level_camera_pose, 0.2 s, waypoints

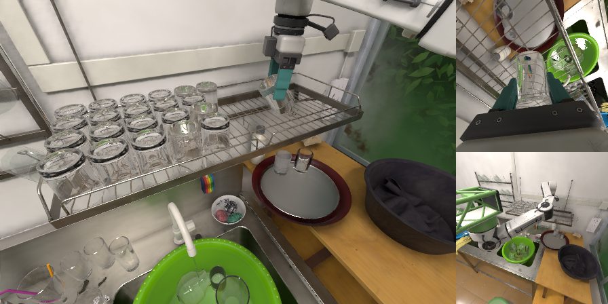R 121 180 490, -6 100 3, 7 3 -100, 59. Base. Head -15 38. Camera 1015, 0 62 79, 100 0 0
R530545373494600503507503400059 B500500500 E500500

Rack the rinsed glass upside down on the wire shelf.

R527544373479598502500502400049
